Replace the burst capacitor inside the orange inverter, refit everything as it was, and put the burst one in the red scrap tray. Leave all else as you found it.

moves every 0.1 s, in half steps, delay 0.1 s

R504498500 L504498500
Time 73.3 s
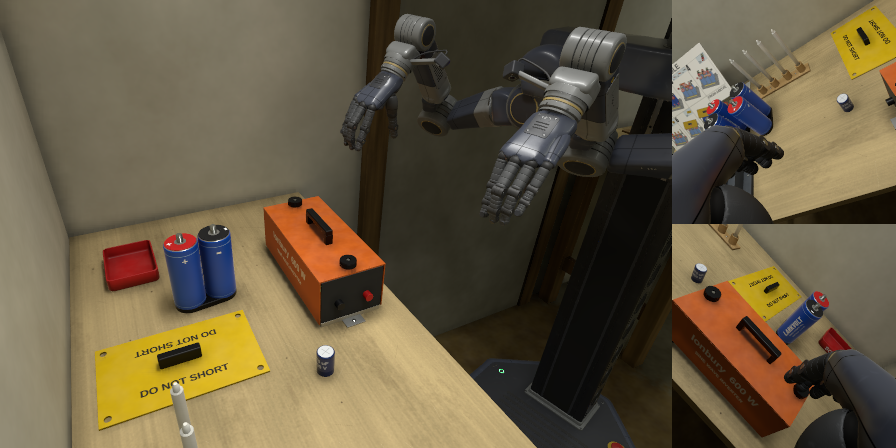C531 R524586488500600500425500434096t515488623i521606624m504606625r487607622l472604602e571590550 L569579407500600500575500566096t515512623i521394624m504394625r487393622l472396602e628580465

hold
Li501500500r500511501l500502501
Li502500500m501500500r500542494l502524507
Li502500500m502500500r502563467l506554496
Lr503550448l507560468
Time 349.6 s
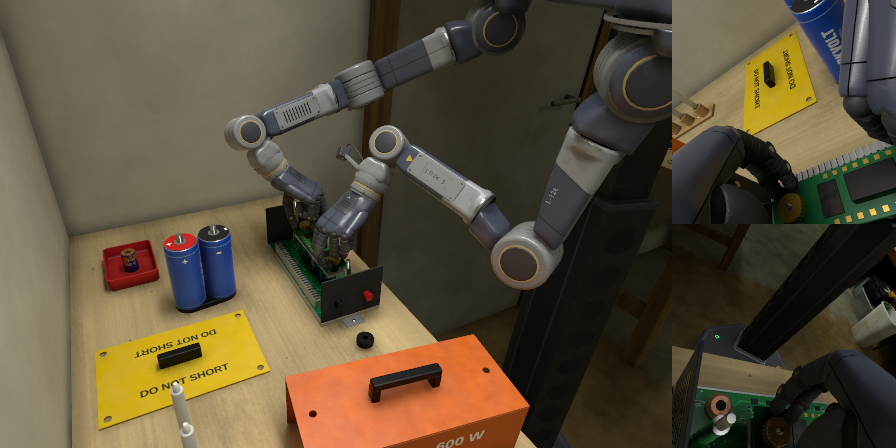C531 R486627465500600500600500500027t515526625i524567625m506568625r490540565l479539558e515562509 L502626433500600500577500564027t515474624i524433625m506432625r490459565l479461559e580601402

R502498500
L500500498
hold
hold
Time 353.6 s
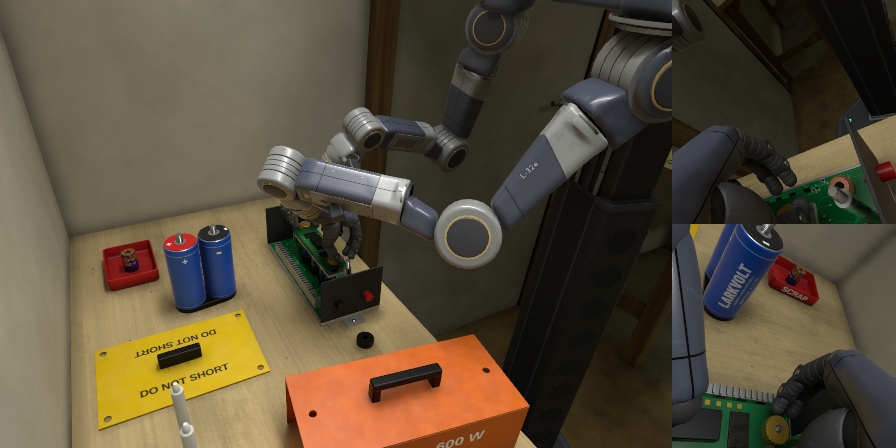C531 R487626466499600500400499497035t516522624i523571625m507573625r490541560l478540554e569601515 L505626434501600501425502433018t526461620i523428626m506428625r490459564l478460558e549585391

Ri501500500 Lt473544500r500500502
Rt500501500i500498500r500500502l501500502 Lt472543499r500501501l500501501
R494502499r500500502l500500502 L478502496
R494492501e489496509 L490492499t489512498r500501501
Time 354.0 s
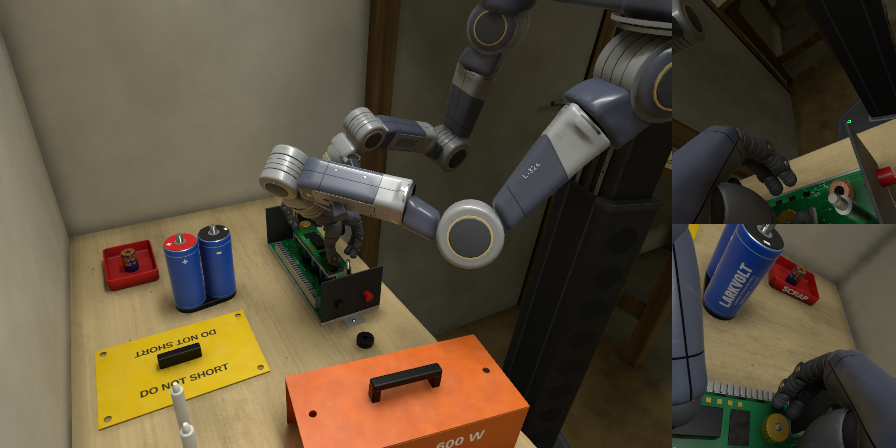C531 R487626466499600500400499497037t515521625i524573625m506572625r490539563l479539558e569601515 L504626433499600501426500433043t512486625i523428626m506428625r490459565l479460559e549585391

R502476502r500501501l500500501 L502478502t509483503
R510472501r500501501 L510472501t514477503
R510478499r500501501 L510478499t513482502
R504488498 Lt507491500
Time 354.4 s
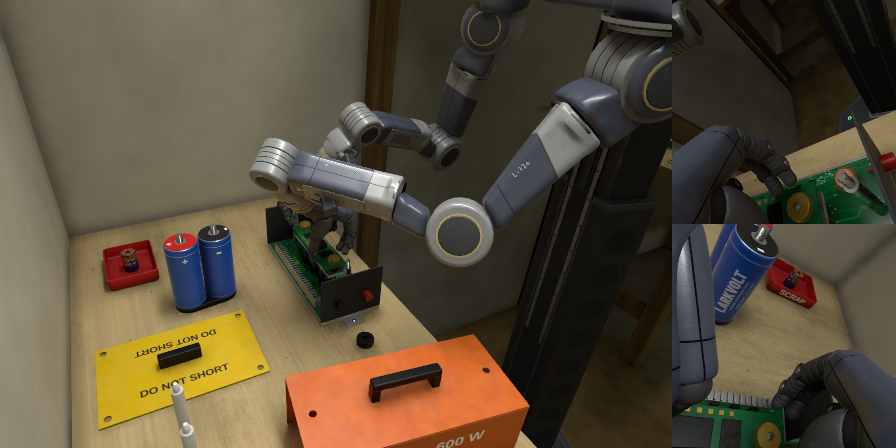C531 R486622466499600500400499497036t515521624i523573625m506572625r490540565l478539559e566600517 L502622434500600500425500434042t510484625i523428626m506428625r490460566l478461559e548584391

L500498498
hold
hold
L504498500
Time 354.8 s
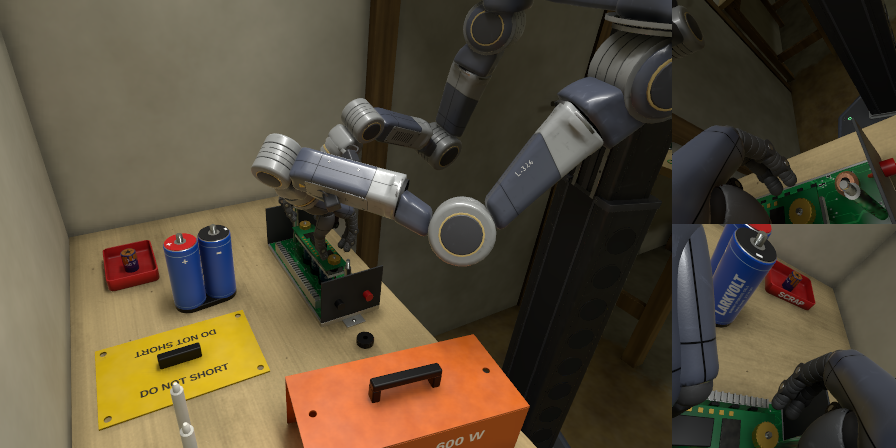C531 R486621465500600500400500497036t515521624i523573625m506572625r490540566l478539559e565600517 L502622433500600500425500434036t515478624i523428626m506428625r490460566l478461559e548583391

hold
L506498499
R502498502 L506496499
hold
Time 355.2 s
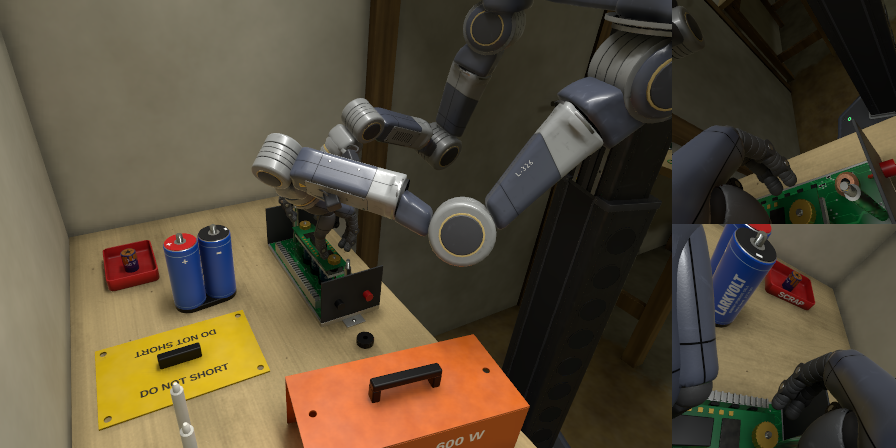C531 R486621465500600500400500497036t515521624i523573625m506572625r490540566l478539559e565600517 L502621433500600500425500434036t515478624i523428626m506428625r490460566l478461559e548584391

hold
hold
R502480500500498500500t500496500i500504500m500504500 L505470491500496500500t500499500i500501500m500501500e494492480
R499462506500492500500 L508444479500490500500e494488460
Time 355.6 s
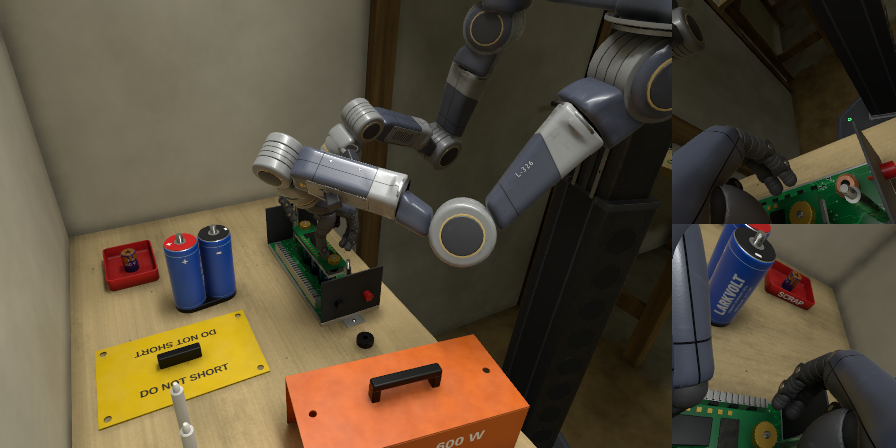C531 R486620466500600500400500496037t515521624i523573625m506573625r490540566l478539559e565600517 L503619433500600500426500433036t515478624i523428626m506428625r490460566l478461559e548583389

R488458521500476500500 L515448446500476502500e514500434
R477468538500460500500 L526468415500464500500e543512416
R470488547500450500500 L535484398500456498500e560516412
R469506551500446500500 L535492396500454498500e571514415
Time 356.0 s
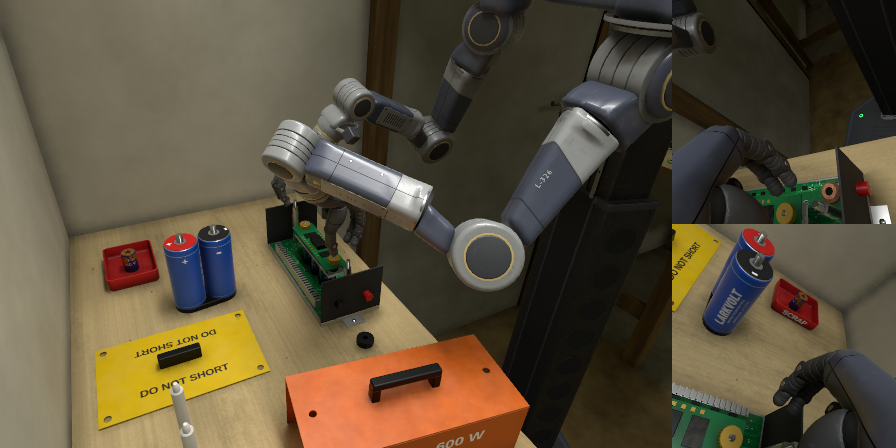C531 R481614473500600500405500470044t515518624i523576625m506576625r490540566l478539559e561597524 L507611416500600500445500417034t515478624i523429626m506429625r490460566l478461559e556585372

R467512553500444500500 L533496397500454500500e575508421
R467514553500444500500 L533496395500454500500e578502427
R467516551500444500500 L533496395500454500500e580496432
R469516551500444500500 L533496395500454498500e581490438
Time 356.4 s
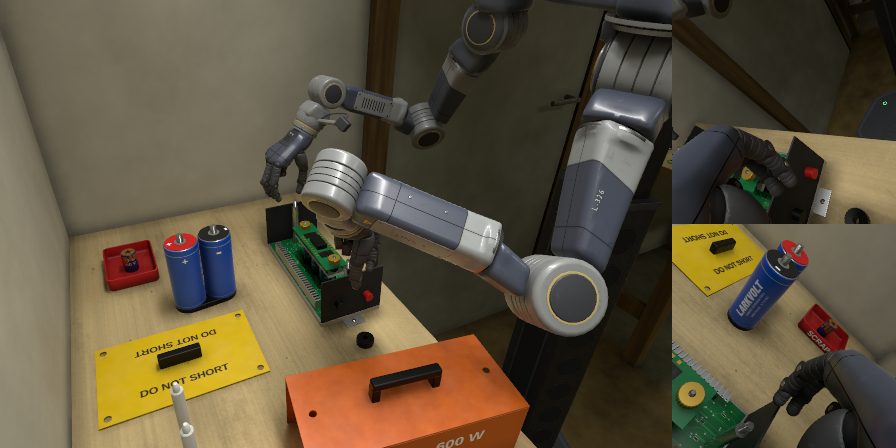C531 R473617485500600501426501433044t515518624i523576625m506576625r490540566l478539559e557591535 L514610394499600500477500403034t515478624i523429626m506429625r490460566l478461559e574586356

R469518551500446500500 L533496395500454498500e581482442
R468528549500446500500 L533496395500454500500e581476446
R472540543498452502500 L533496395500454500500e579480461
R479552534498462502500 L531496397500456500500e567490484
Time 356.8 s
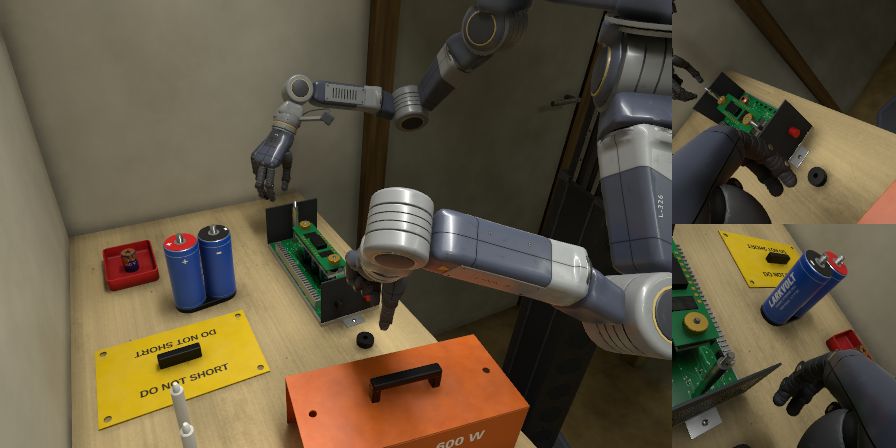C531 R467622494500600501454501411044t515518624i523576625m506576625r490540566l478539559e550584540 L520609373500600500508500400034t515478624i523429626m506429625r490460566l478461559e588583347

R488556523500476500500 L528496411500462500500e548498498
R495550512502488500500 L524498430500470498500e534500501
R500536504 L516498454500480498500
R502524500500498502500 L510498475498488500500
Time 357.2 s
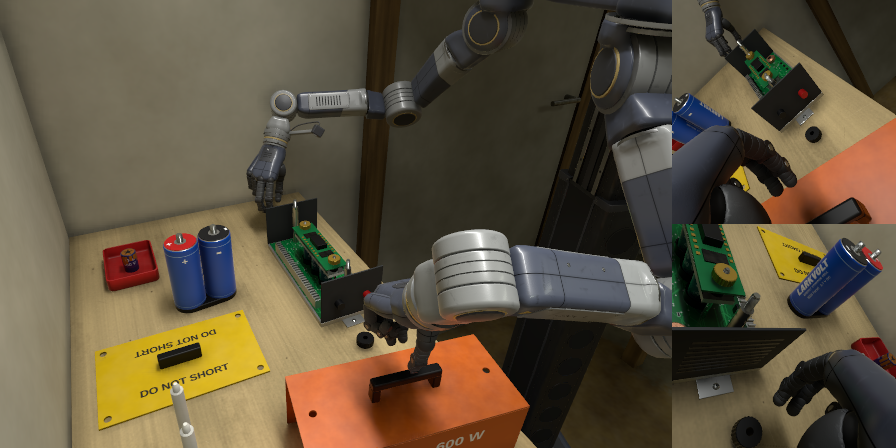C531 R464634498500600500468500405044t515518624i523576625m506576625r490540566l478539559e544581539 L526609355500600501536501407034t515478624i523429626m506429625r490460566l478461559e601582345

R502512502 L505498489
hold
hold
hold
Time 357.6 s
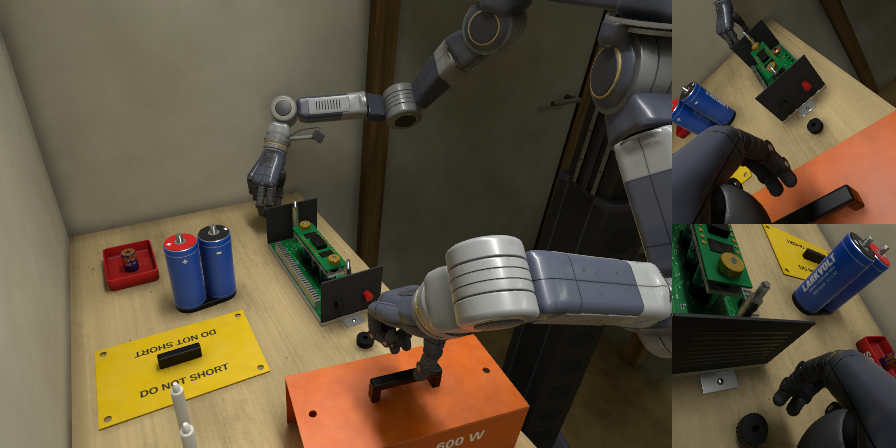C531 R464636499499600500469500405044t515518624i523576625m506576625r490540566l478539559e545582538 L526609353500600500538500407034t515478624i523429626m506429625r490460566l478461559e602583345

hold
hold
R500500500 L500500502
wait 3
L502514500
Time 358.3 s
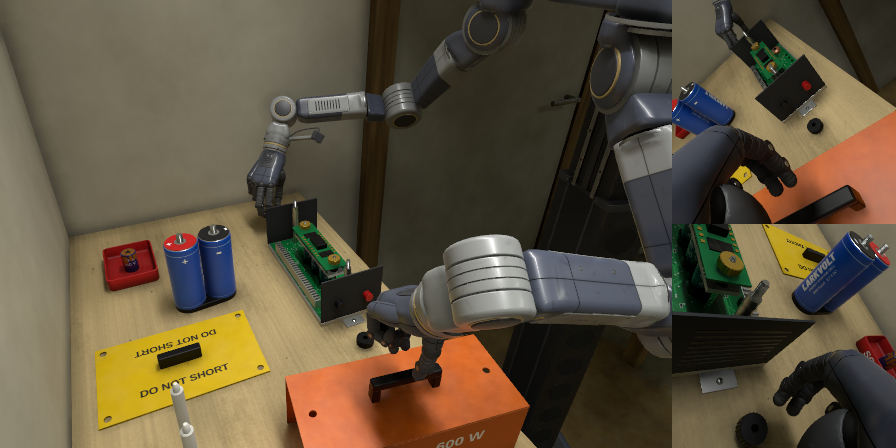C531 R464636499499600500468500405044t515518624i523576625m506576625r490540566l478539559e544582538 L526609353500600500537500407034t515478624i523429626m506429625r490460566l478461559e602583345

L504530500500498500500
L504536500
L502534500
L502530502
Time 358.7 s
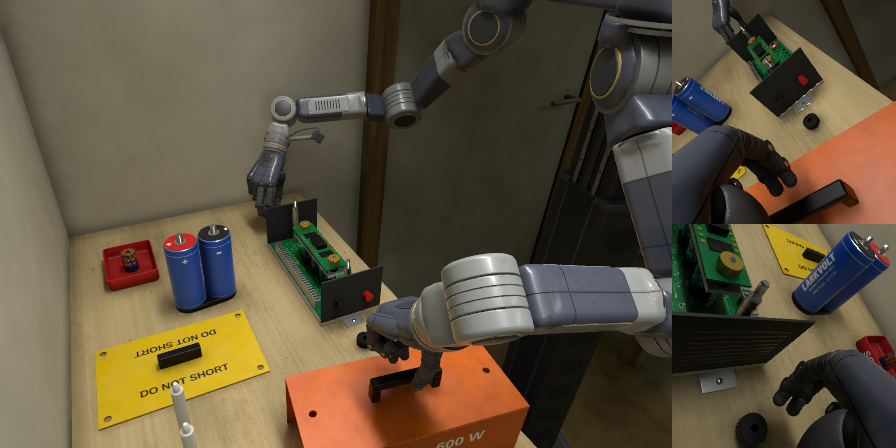C531 R464636499499600500469500405044t515518624i523576625m506576625r490540566l478539559e544582538 L526615353500600500538500408034t515478624i523429626m506429625r490460566l478461559e603585348

L502526500
L502514500
hold
hold
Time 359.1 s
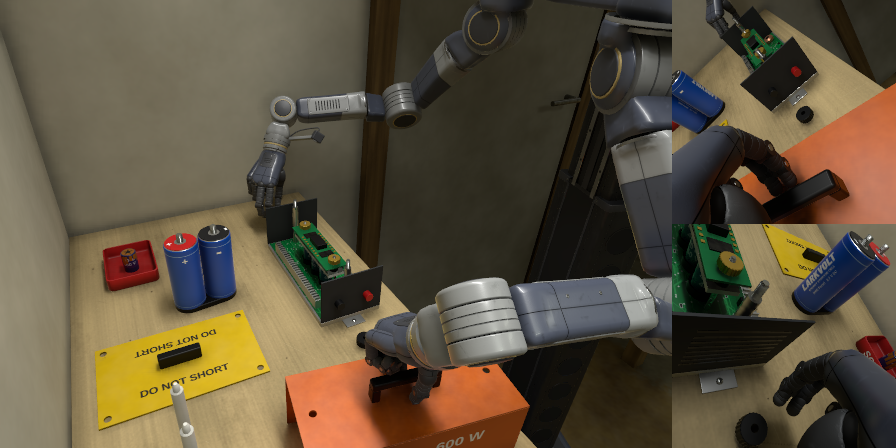C531 R464636499499600500469500405044t515518624i523576625m506576625r490540566l478539559e544582538 L526620353500600500538500408034t515478624i523429626m506429625r490460566l478461559e603586349

Lt500496500i500505500m500504500
Lt500495500m500505500
Lt500495500i500506500m500505500
Lt500495500i500506500m500505500
Lt500495500i500506500m500505500
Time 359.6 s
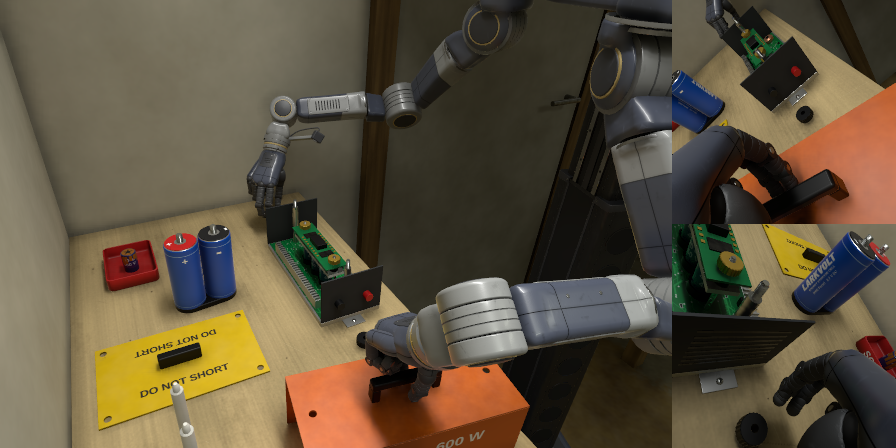C531 R464636499499600500469500405044t515518624i523576625m506576625r490540566l478539559e544582538 L526620353500600500538500408023t515473624i523435626m506434625r490460566l478461559e603586349

Lt500496500i500506500m500505500
Lt500495500i500506500m500505500
Lt500495500i500506500m500505500
Lt500495500i500506500m500505500
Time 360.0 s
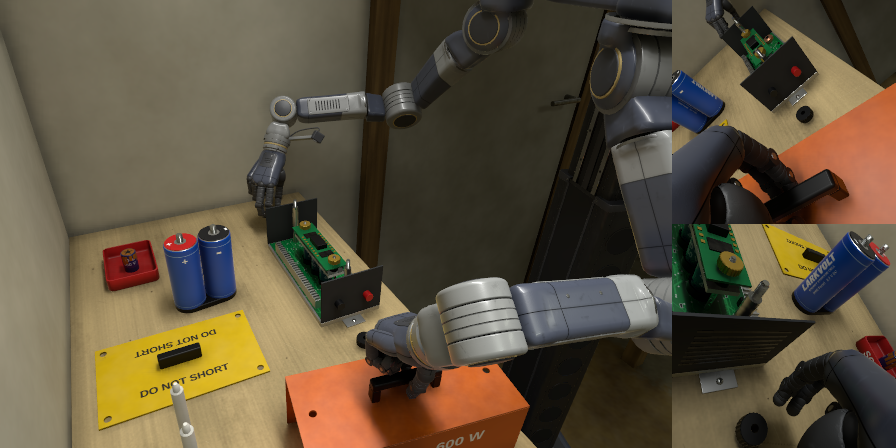C531 R464636499499600500469500405044t515518624i523576625m506576625r490540566l478539559e544582538 L526620353500600500538500408011t515467625i524442626m506440626r490460566l478461559e603586349

Lt500499500i500501499m500506500
Lt500498500i500503499m500501500
L502500500t501493498i499506498m500501499r500500499
L502496500t501490497i499507498m500502498r500500497l501500497
